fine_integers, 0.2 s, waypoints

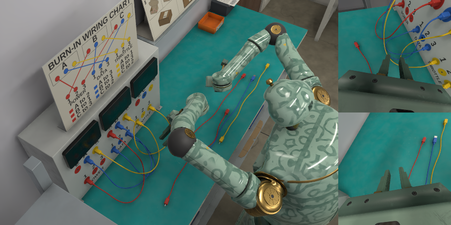R 542 -270 131, 35 -57 -74, -85 -52 0, 25. L 559 143 151, 36 57 -74, 84 -54 0, 25. Base. Camera 99 822 1369, 34 -52 -78, -84 -54 0
54190,-26976,13134,23048,-12974,8845,2473,55875,14302,15100,-23194,-12703,-8942,2471,0,0,0

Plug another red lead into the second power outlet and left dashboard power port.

52878,-32171,12024,21923,-14303,8377,2473,54822,11527,13529,-22113,-13982,-8530,2471,10,0,0
